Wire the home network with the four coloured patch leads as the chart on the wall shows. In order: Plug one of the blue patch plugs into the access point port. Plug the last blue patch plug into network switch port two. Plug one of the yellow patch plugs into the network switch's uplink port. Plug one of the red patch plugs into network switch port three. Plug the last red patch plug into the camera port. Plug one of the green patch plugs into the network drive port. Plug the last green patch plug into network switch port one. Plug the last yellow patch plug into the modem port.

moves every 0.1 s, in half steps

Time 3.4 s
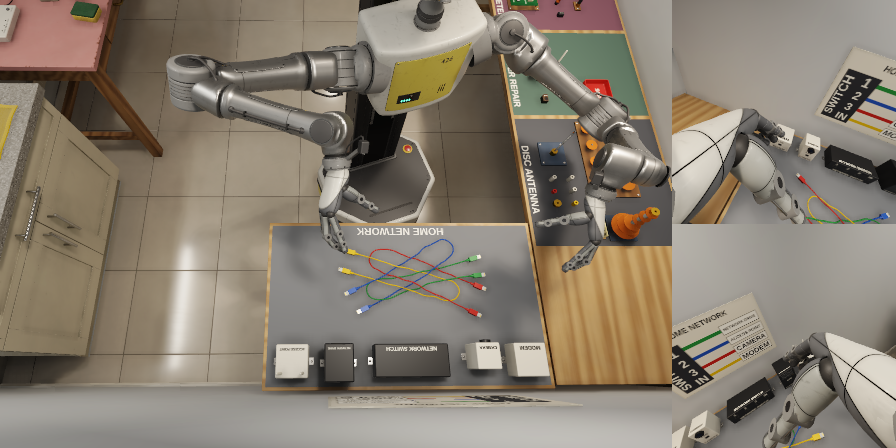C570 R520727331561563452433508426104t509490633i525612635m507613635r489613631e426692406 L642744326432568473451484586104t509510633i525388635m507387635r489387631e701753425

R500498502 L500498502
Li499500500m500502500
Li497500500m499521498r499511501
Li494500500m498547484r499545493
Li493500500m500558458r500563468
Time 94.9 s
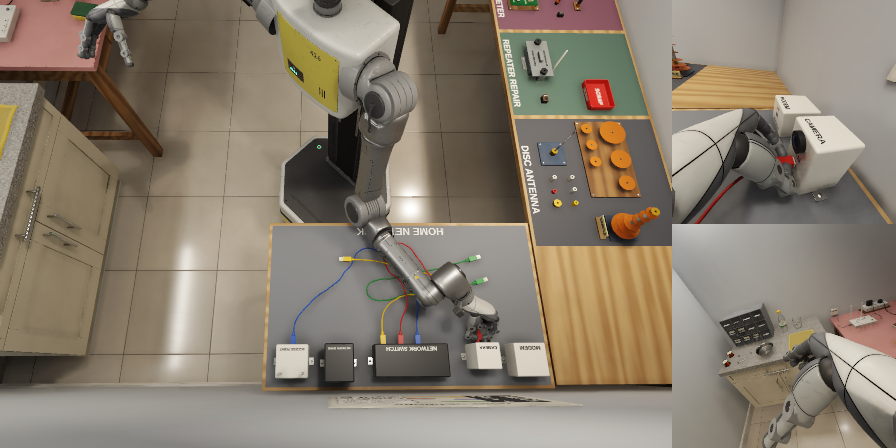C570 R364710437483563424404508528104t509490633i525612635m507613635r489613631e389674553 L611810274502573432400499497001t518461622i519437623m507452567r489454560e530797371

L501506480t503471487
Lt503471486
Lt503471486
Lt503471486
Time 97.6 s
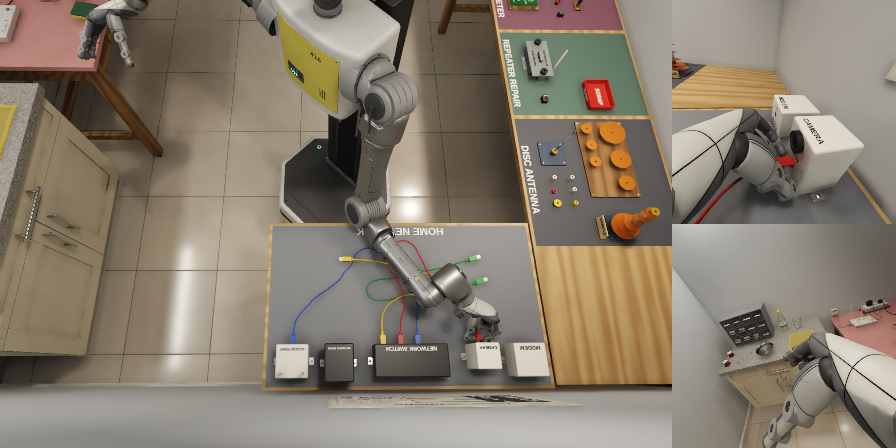C570 R364710437483563424404508528104t509490633i525612635m507613635r489613631e389675553 L612810274501574432400499497008t517466622i519432623m507452567r489454560e531797371

L500478514500498500500i499500500m500502508r500503507
L498468524500486500500m500502508r500502508
L495462534500472500500t500502500i500498500m499500507r500501506e461490488
L492466541500458500500t499505500i499495500m499499505r500500504
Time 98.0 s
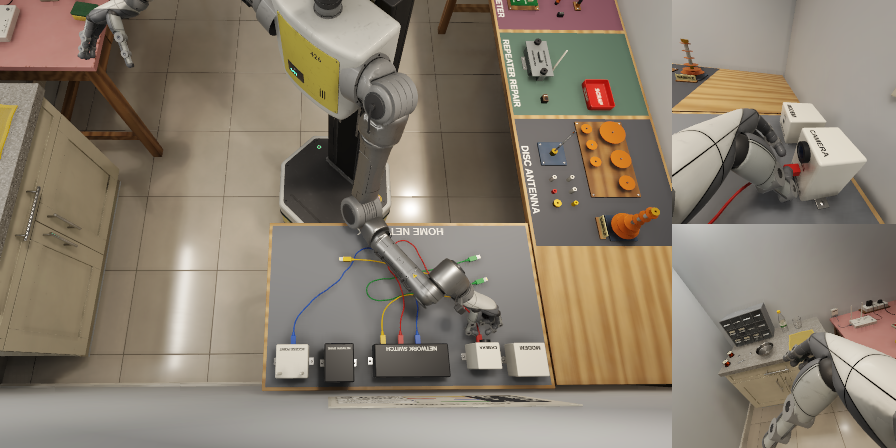C570 R364710437483563424404508528104t509490633i525612635m507613635r489613631e389674553 L612804278508573433401499487008t517467622i518432623m507454576r489456568e526796370

L491472545500450500500r500500503
L491478547500444500500
L491486547502442500500m500500501
L491494545502442500500
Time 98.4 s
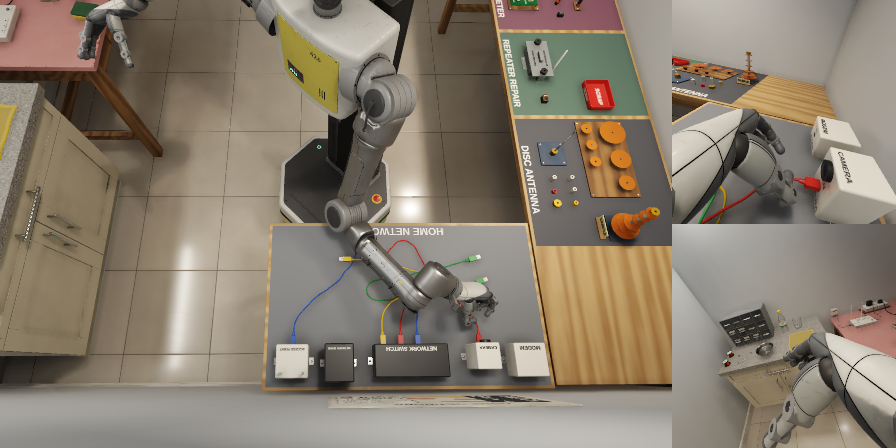C570 R364710437483563424404508528104t509490633i525612635m507613635r489613631e389674553 L611799288533573440413499451015t516471622i518427623m506453580r489457571e514791365

L493500544502444500500
L494504542502444500500
L492506541502442500500
L492508539500442500500
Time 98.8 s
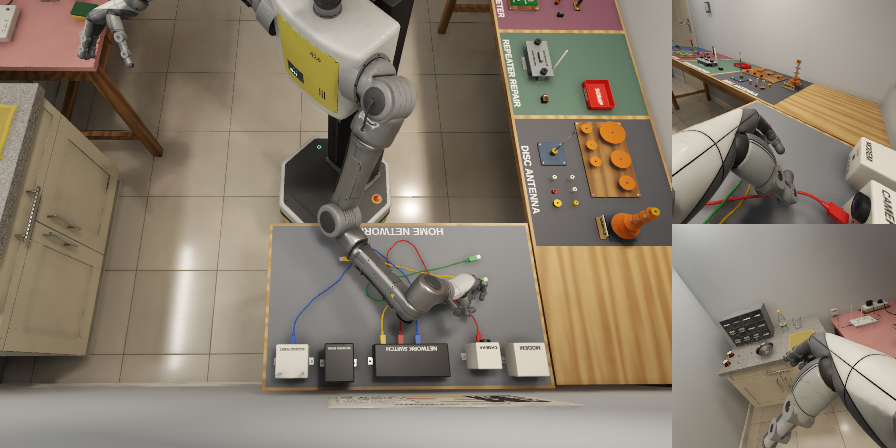C570 R364710437483563424404508528104t509490633i525612635m507613635r489613631e389675553 L610800298553574459440499420015t516471622i518427623m506453580r489456571e510787359

L494510540500442500500
L496512542502442500500
L496514542502444502500
L495518544502444502500
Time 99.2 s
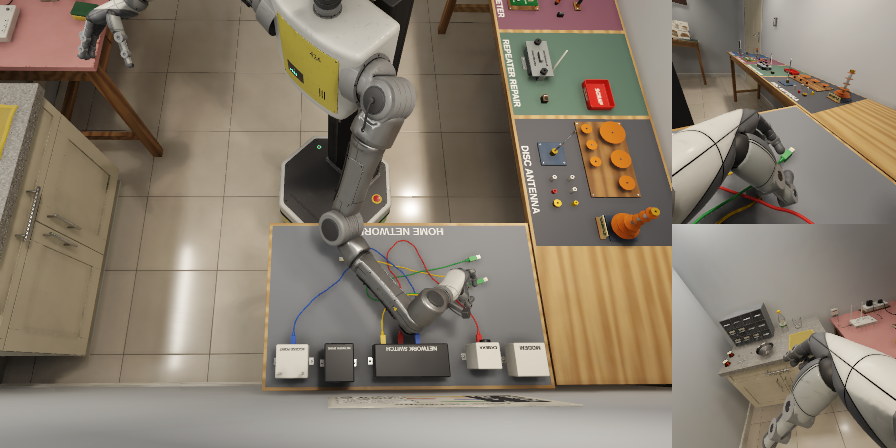C570 R364710437483563424404508528104t509490633i525612635m507613635r489613631e389675553 L609802308565574484477499403015t516471622i518427623m506453580r489456571e512782351

L495522546502446502500
L498522542500452500500
L498522538500460500500e514482474
L498518530502474502500e501484480
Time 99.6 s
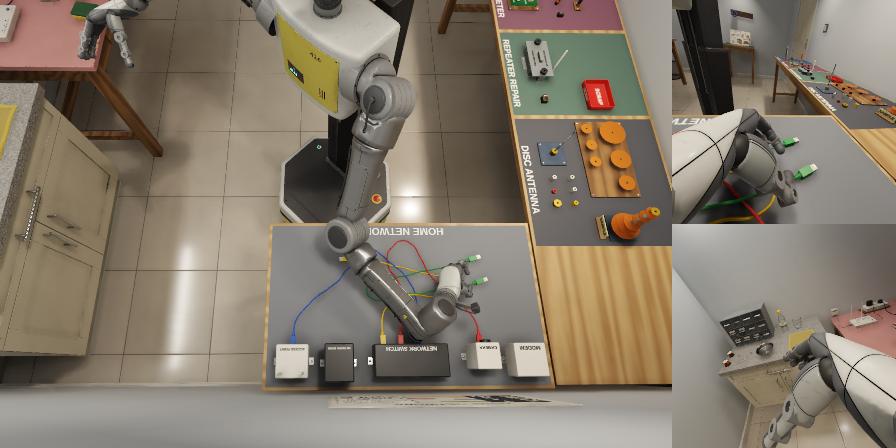C570 R364710437483563424404508528104t509490633i525612635m507613635r489613631e389675553 L608807318567574507511499401015t516471622i518427623m506453580r489456571e516779346

L499514522500488502500e493490491
L500510514e494496499
L501504508
hold
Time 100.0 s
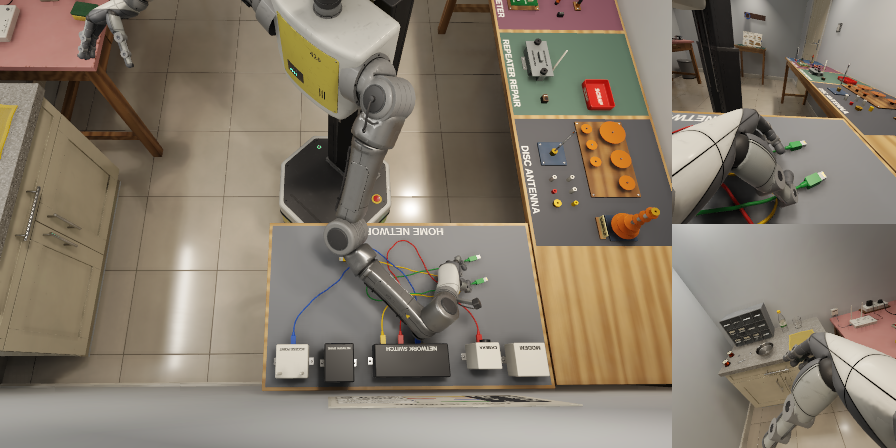C570 R364710437483563424404508528104t509490633i525612635m507613635r489613631e389674553 L607809321566574511516499401015t516471622i518427623m506453580r489456571e515778345

hold
hold
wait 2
L508502499500498500500
L519506495500494500500
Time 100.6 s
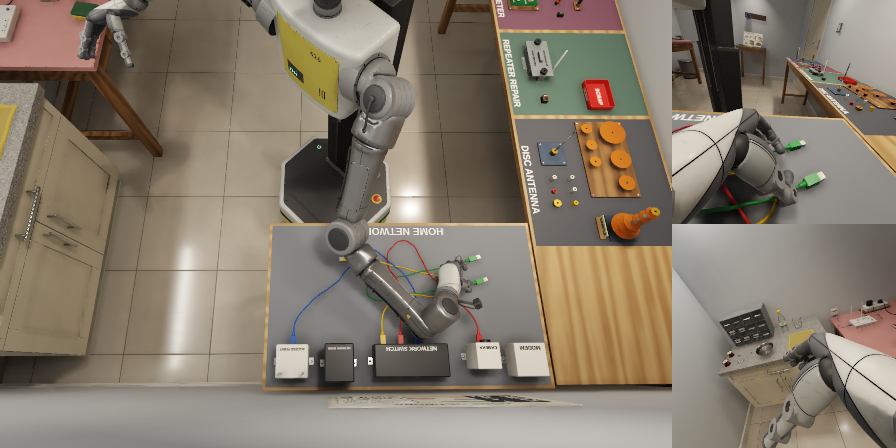C570 R364710437483563424404508528104t509490633i525612635m507613635r489613631e389674553 L609810321566574511518499402015t516471622i518427623m506453580r489456571e515778344

L532510489500488500500
L543514484500482500500
L546522487500484502500
L542528490500488502500t500498500i500501500
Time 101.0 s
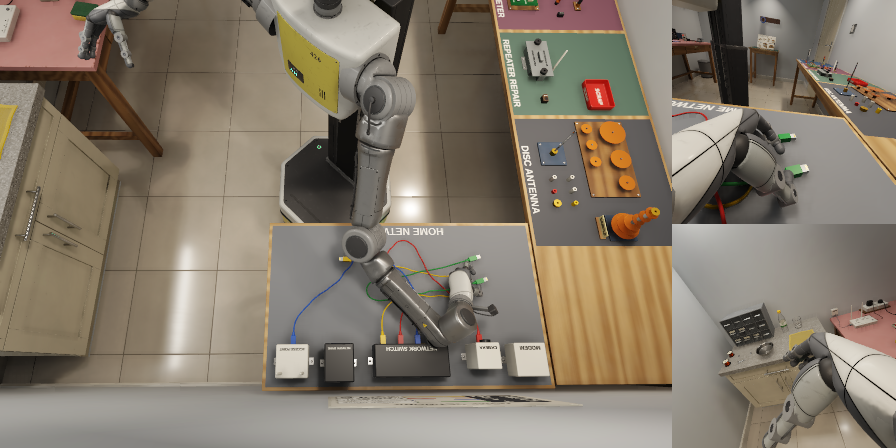C570 R364710437483563424404508528104t509490633i525612635m507613635r489613631e389674553 L617814318564574519529500404015t516471622i518427623m506453580r489456571e527775339

L527526496t501495500i501505500
L512518500t501495500
L504508501t501495500i501505500
Lt501495500i500505500
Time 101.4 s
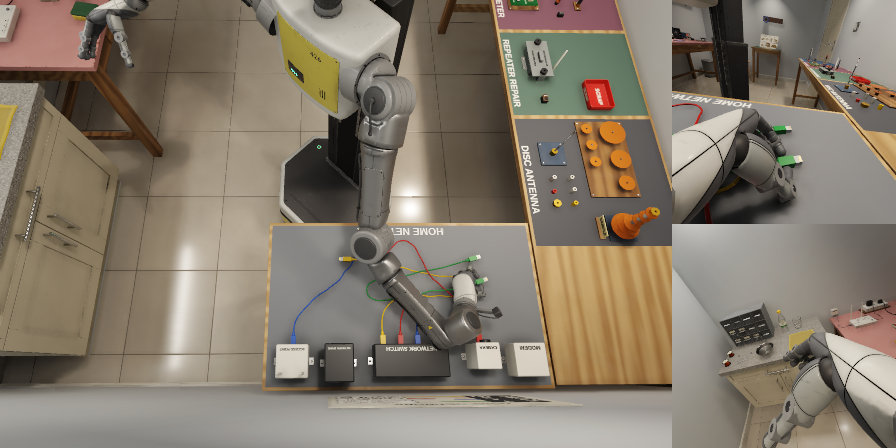C570 R364710437483563424404508528104t509490633i525612635m507613635r489613631e389674553 L620817318564574520530500405007t517466622i519432624m506453580r489456571e532775338

Lt501495500i500505500
Lt501495500i500505500
Lt500498500i500505500
Lt501495498i501505498
Lt501490497i502509496m500500497r500500497
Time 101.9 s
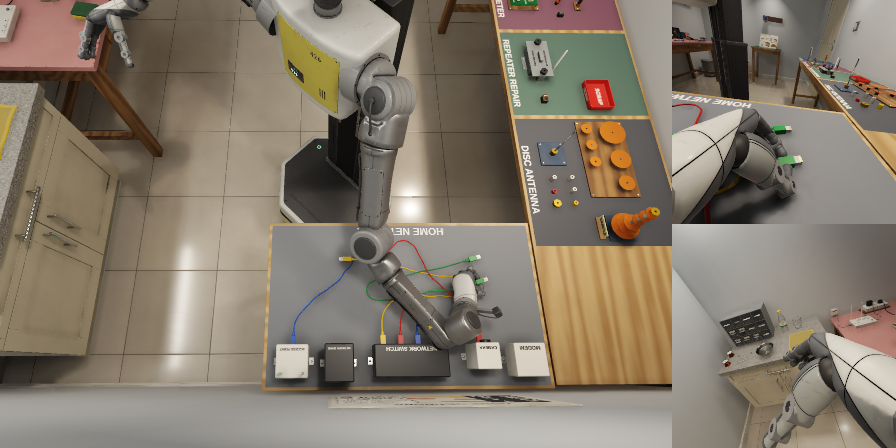C570 R364710437483563424404508528104t509490633i525612635m507613635r489613631e389674553 L620817318564574520530500405002t517463623i518436625m507453580r489456571e532775338

Lt501486495i502513493
Lt501487496m500500496r500500497
Lt501487495m500500497r500500497
Lt501488495m500500497r500500497
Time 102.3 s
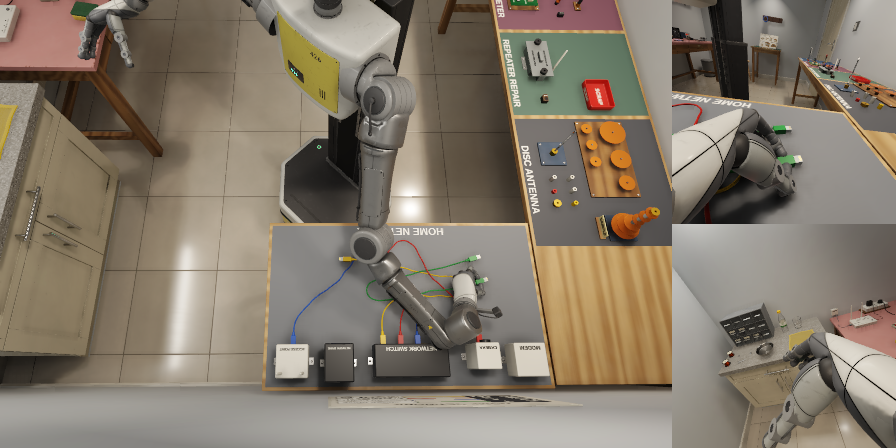C570 R364710437483563424404508528104t509490633i525612635m507613635r489613631e389674553 L620817318564574520530500405000t518461622i519436624m507453576r489456568e532775338

Lt501488495m500500497r500500497
Lt501488495m500500497r500499497
Lt501488496m500500497r500499497e503506505
Lt501488496m500500497r500499497e510514512
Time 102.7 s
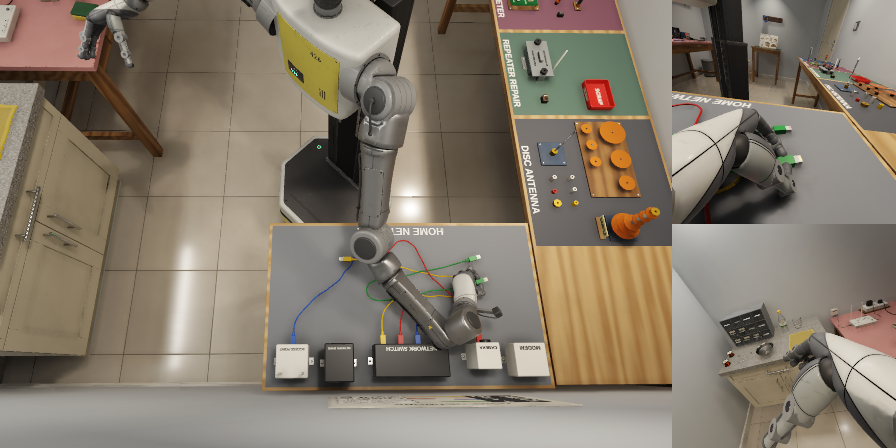C570 R364710437483563424404508528104t509490633i525612635m507613635r489613631e389674553 L619817317564574520530500405000t518461622i519437624m507453572r489456564e533775338

L502498502t501488496m500500497r500499497e514518516
L500488502500504500500t501487495m500499497e502514514
L496476499500512500500t501487495r500499499
L488460496500522500500t501488495r500499499
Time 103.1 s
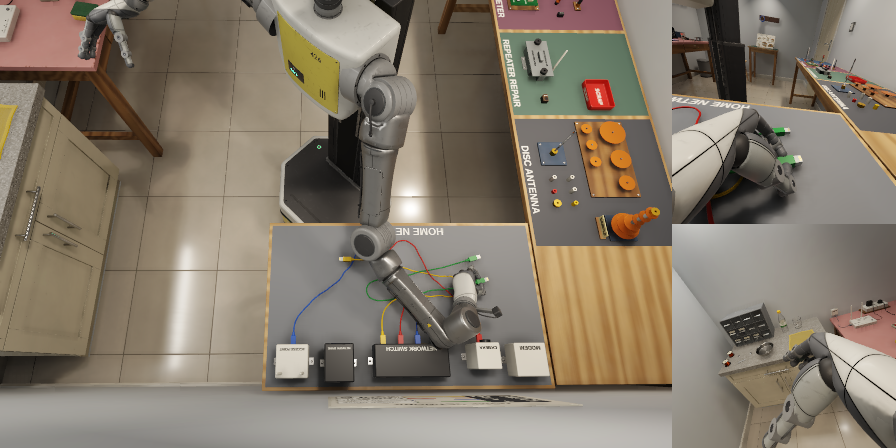C570 R364710437483563424404508528104t509490633i525612635m507613635r489613631e389675553 L619815317565574517526500403001t518461622i519437624m507452568r489455561e533778341

L481446491500532500500t501488495m500499499
L464438481500544500500t501488496
L448438470500550500500t501488496
L434454458500554500500t501488496
